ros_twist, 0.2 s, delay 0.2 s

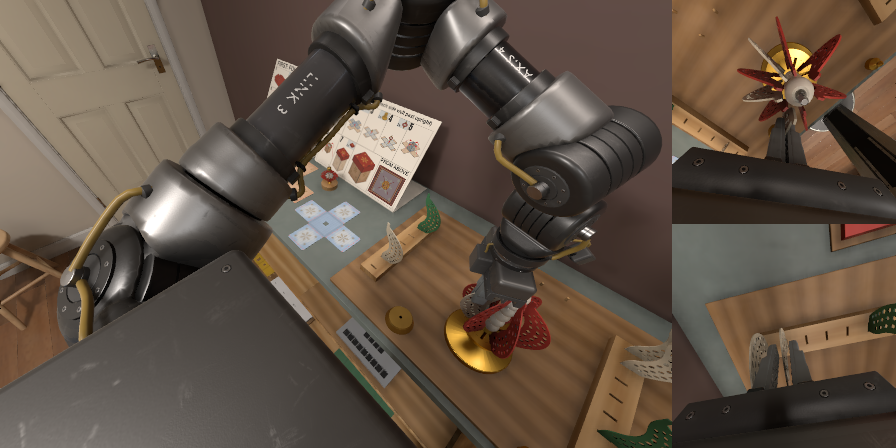R 619 -260 115, 0 0 -100, -100 4 0, 16. L 444 43 175, 0 0 -100, -88 -47 0, 1. Base. Camera 105 58 594, 48 50 -72, 72 -69 0

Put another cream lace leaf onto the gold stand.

right_twist: {linear: {x: 0.000, y: 0.000, z: 0.000}, angular: {x: 0.00, y: 0.00, z: 0.00}}
right_gripper: {position: 0.016}
left_twist: {linear: {x: -0.002, y: -0.004, z: -0.069}, angular: {x: 0.00, y: 0.00, z: 0.00}}
left_gripper: {position: 0.000}
cmd_vel: {linear: {x: 0.000, y: 0.000}, angular: {z: 0.00}}
